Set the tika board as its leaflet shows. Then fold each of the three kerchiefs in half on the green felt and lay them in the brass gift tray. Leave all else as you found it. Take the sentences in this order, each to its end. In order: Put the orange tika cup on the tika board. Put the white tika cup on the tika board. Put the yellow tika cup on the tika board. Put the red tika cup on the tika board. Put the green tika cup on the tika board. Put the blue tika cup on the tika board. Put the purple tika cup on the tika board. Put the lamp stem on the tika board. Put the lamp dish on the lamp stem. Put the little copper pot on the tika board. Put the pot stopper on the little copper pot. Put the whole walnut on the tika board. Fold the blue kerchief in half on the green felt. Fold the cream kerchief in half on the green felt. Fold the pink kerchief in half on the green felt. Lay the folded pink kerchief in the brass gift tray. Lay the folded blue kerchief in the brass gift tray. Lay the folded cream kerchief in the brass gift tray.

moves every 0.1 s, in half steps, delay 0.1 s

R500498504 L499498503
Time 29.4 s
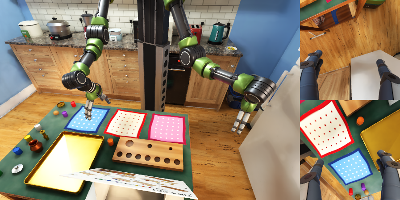C539 R430637404500600500443500418126t500425646i512574647m488574647e429557473 L610631374500600500557500582126t500575645i512426647m488426647e556573434

B500500503
B501499510
B501498521
B502497531
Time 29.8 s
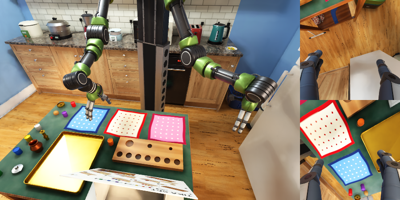C539 R431637404500600500444500417126t500425646i512574647m488574647e429557472 L611631375500600500556500583126t500575645i512426647m488426647e557573435

B502496541
B503495550
B503495558
B504494565
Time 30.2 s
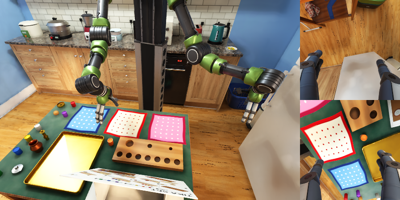C539 R447637396500600500456500410126t500425646i512574647m488574647e435557465 L630631393500600500544500590126t500575645i512426647m488426647e566573443

B504494571
B505493575
B505493578
B505493580
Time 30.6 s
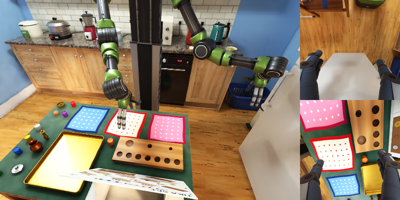C539 R474637389500600500477500403126t500425646i512574647m488574647e446557454 L653631425500600500523500597126t500575645i512426647m488426647e580573460

B504493581
B504493579
B505493577
B505493573
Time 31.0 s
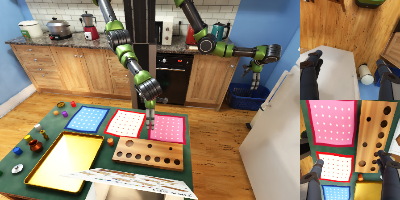C539 R505637389500600500501500400126t500425646i512574647m488574647e462557445 L670631467500600500499500600126t500575645i512426647m488426647e590573483

B504494568
B503494562
B503495554
B503496546
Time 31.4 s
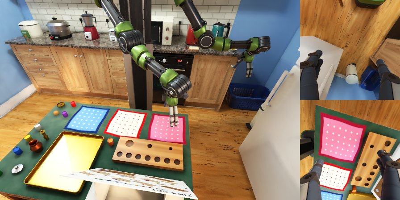C539 R529637394500600500520500402126t500425646i512574647m488574647e478557441 L676631503500600500480500598126t500575645i512426647m488426647e595573504

L496496503 B502497536
B501497527
B501498516
hold
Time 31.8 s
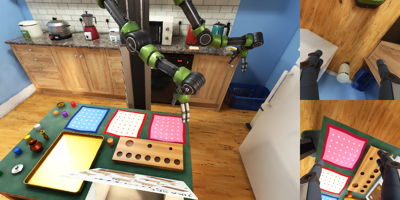C539 R542637398500600500530500405126t500425646i512574647m488574647e486557439 L676631522500600500470500595126t500575645i512426647m488426647e596573516

hold
hold
hold
hold
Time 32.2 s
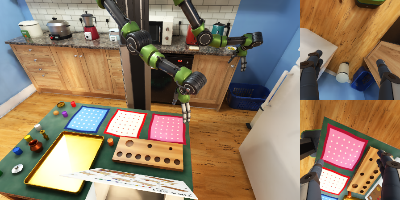C539 R542637398500600500530500405126t500425646i512574647m488574647e487557439 L676631522500600500470500595126t500575645i512426647m488426647e595573517

hold
R494500499498498499500
R492504490496494495500
R487512480489490491500
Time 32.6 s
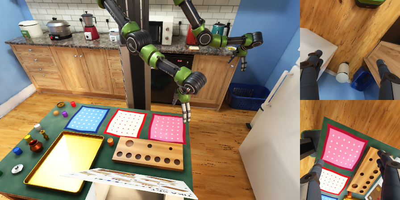C539 R542637398500600500531500405126t500425646i512574647m488574647e487557439 L676631522500600500470500595126t500575645i512426647m488426647e596573517

R481520467483482485500
R474524455477474481500
R465526446470466479500
R455524439466458479500
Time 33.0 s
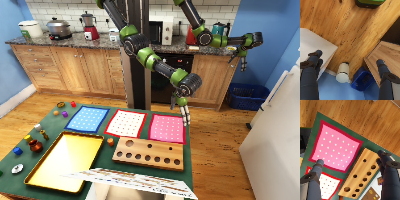C539 R539640392508599491540489409126t500425646i512574647m488574647e483562441 L676631522500600500470500595126t500575645i512426647m488426647e595573517

R445522437460450480500
R430514438457444483500
R417506444454438488500
R403494452451434496500
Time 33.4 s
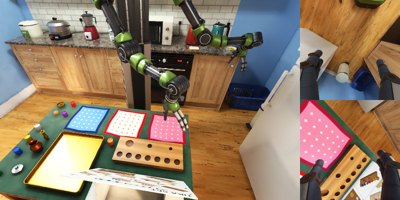C539 R531644381524594475560466428126t500425646i512574647m488574647e473572446 L676631522500600500470500595126t500575645i512426647m488426647e596573517

R390484465450430504500
R378474476452428513500
R367464491456430522500
R360456502459432531500
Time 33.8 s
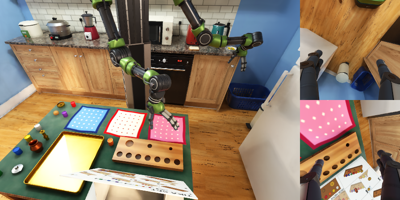C539 R515641375535586463581452467126t500425646i512574647m488574647e459583458 L676631522500600500470500595126t500575645i512426647m488426647e596573517

R356448512462438538500
R357444522466444543500
R362440530472450546500
R368440534476458546500
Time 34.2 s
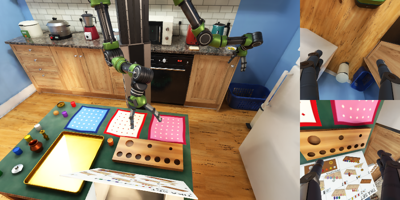C539 R492633376532585457594467506126t500425646i512574647m488574647e446590472 L676631522500600500470500595126t500575645i512426647m488426647e596573517

R382444535483466543500
R398450531486474538500
R419458528490480531500
R442468521492488524500
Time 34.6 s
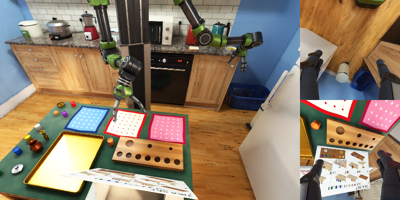C539 R474624381521586454596491527126t500425646i512574647m488574647e437592484 L676631522500600500470500595126t500575645i512426647m488426647e596573517

R463480515496492514500
hold
hold
R496498502499500502500
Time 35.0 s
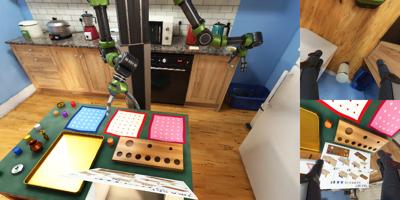C539 R468621383516587453595500531126t500425646i512574647m488574647e435592489 L676631522500600500470500595126t500575645i512426647m488426647e596573517

R497500501
hold
hold
hold
hold
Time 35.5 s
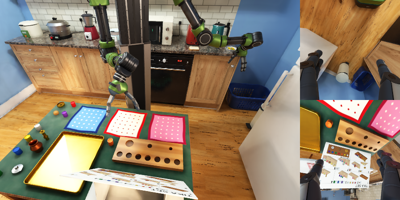C539 R468621383515587452595500531126t500425646i512574647m488574647e435592489 L676631522500600500470500595126t500575645i512426647m488426647e596573517

R496498502
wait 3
E494500
E473501
E441503
E407505
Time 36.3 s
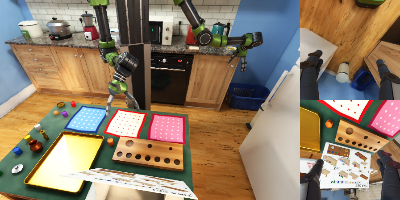C539 R468621384515587452595500531126t500425646i512574647m488574647e435592489 L676631522500600500470500595126t500575645i512426647m488426647e596573517

E381506
E368507
E370507
E388506
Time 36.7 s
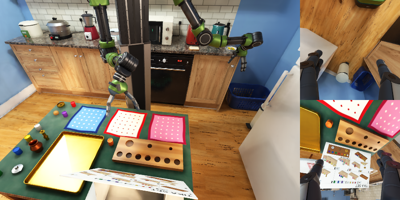C539 R468621384515587453595500531126t500425646i512574647m488574647e435592489 L676631522500600500470500595126t500575645i512426647m488426647e596573517

E418504
hold
hold
hold
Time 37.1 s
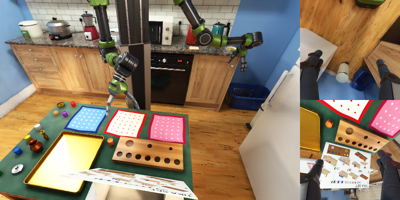C539 R468621384515587452595500531126t500425646i512574647m488574647e435592489 L676631522500600500470500595126t500575645i512426647m488426647e596573517

hold
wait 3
R494502500503498501500
R490506502503492503500
R484512502507486506500
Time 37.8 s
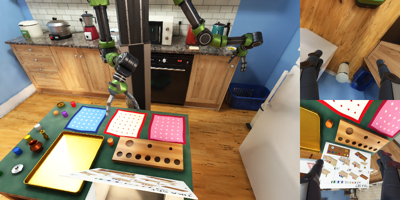C539 R467621384515587453595500532126t500425646i512574647m488574647e435592489 L676631522500600500470500595126t500575645i512426647m488426647e596573517

R479518501509480507500
R475522501512476510500
R472526500513472512500
R470528500516470513500
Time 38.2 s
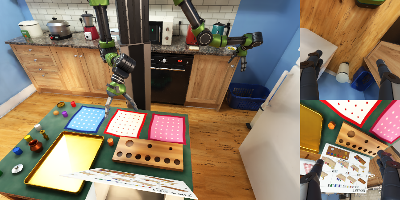C539 R465624384516589458591502540126t500425646i512574647m488574647e434592490 L676631522500600500470500595126t500575645i512426647m488426647e596573517

R468528501516470513500
R468528501516470513500
R468530501516468513500
R468530499516468513500
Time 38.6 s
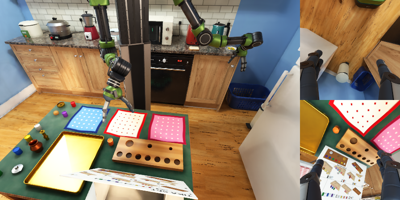C539 R461629384515594469583505555126t500425646i512574647m488574647e434592490 L676631522500600500470500595126t500575645i512426647m488426647e596573517

R470530498516468513500
R470528498514468514500
R470528500514468514500
R468528501514470514500
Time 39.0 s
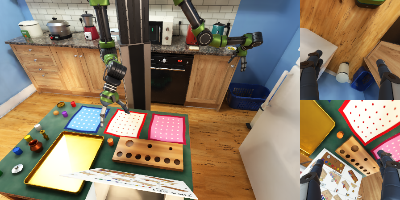C539 R456634384513597480572505570126t500425646i512574647m488574647e435592488 L676631522500600500470500595126t500575645i512426647m488426647e596573517

R470530500516470513500
R470530500516470515500
R470530500516468513500
R472526500514470514500
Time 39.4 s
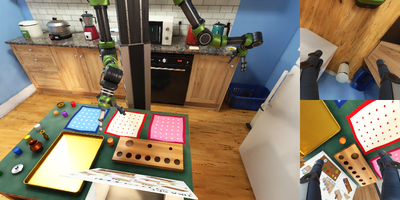C539 R451638384507599490558504581126t500425646i512574647m488574647e435592487 L676631522500600500470500595126t500575645i512426647m488426647e596573517

R475522501512474510500
R481518501510480509500
R485514501507486506500
R490508502
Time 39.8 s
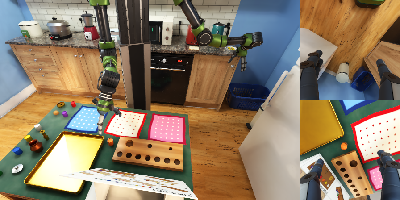C539 R448642384502600498545501589126t500425646i512574647m488574647e435592485 L676631522500600500470500595126t500575645i512426647m488426647e596573517

hold
hold
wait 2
L496500501
R498498501 L496504501
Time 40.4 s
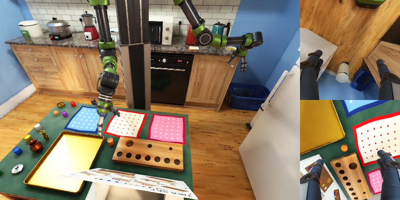C539 R447644384500600500542500591126t500425646i512574647m488574647e435592484 L676631522500600500470500595126t500575645i512426647m488426647e596573517

Re500510496 L496508501e502510499
Re500518496 L498514501e502516499
Re500524496 L498518501e502524499
Re500528496 L498522501e502526499
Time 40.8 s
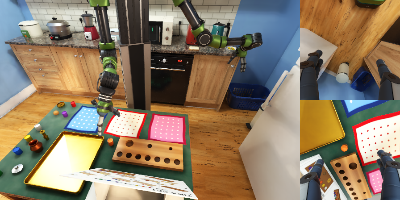C539 R447644384500600500542500591126t500425646i512574647m488574647e435593484 L676633522500600500470500595126t500575645i512426647m488426647e596574517

Re502530495 L498526501e502530499
Re502534493 L498532501e502534499
R496498501e502540493 L496536501e502538499
Re503544490 L496540501e500544500
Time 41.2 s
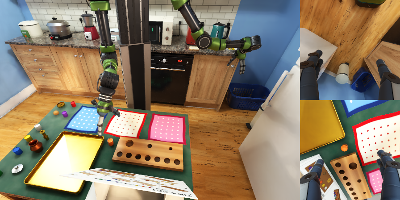C539 R447643384500600500542500591126t500425646i512574647m488574647e435598484 L676638522500600500470500595126t500575645i512426647m488426647e596579517

Re502546489 L496544501e500548500
Re503550486 L498548501e502550499
R498498501e503552484 L498552501e502552499
Re505554483 L498554501e502554499
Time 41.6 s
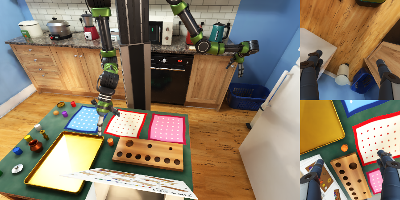C539 R446643384500600500542500591126t500425646i512574647m488574647e436605483 L676645522500600500470500595126t500575645i512426647m488426647e596586517

Re504554482 L498556501e502556499
Re505554479 L499558503e500556500
Re505554479 L497558503e500556500
Re504554477 L497558503e500556500
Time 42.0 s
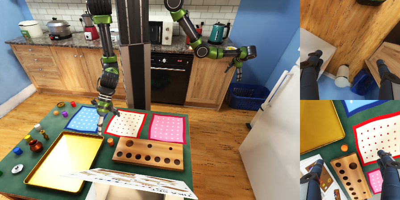C539 R447643384500600500542500591126t500425646i512574647m488574647e436614480 L676654522500600500470500595126t500575645i512426647m488426647e596595516

Re505554475 L496560501e500556500
Re505554475 L498560501e502556499
Re507554472 L498560501e502556499
Re506552470 L498558501e502556499
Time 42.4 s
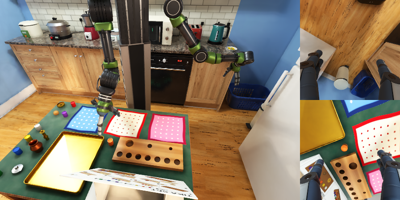C539 R447643384500600500542500591126t500425646i512574647m488574647e437623477 L676663522500600500470500595126t500575645i512426647m488426647e596604517

Re506552470 L498556501e500556500
Re508550469 L498554501e500556500
Re507550467 L496552501e500556500
Re507548467 L496550501e500556500
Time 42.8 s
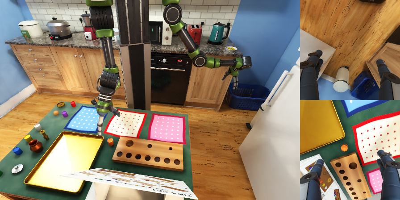C539 R447643384500600500542500591126t500425646i512574647m488574647e438631473 L676674522500600500470500595126t500575645i512426647m488426647e596613517

Re508548465 L496546501e500556500
R498500501e508546465 L498542501e502556499
Re507542467 L498538501e502548499
Re507534472 L498534501e502540499
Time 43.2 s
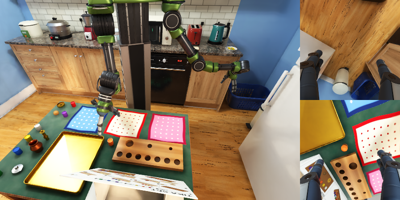C539 R447643384500600500542500591126t500425646i512574647m488574647e439639468 L676682522500600500470500595126t500575645i512426647m488426647e596622517

Re504526477 L498528501e502532499
Re504522482 L498524501e502526499
L498520501e502520499
R497502503 L498516501e502516499
